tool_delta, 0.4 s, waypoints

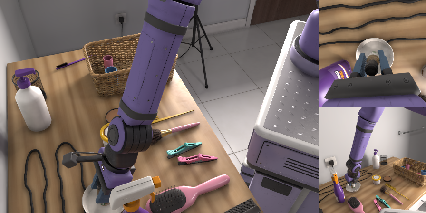R -135 667 387, -39 90 -17, -39 0 92, 31. Camera 723, 0 70 71, 100 0 0

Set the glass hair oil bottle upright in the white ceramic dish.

R498501505499500501469
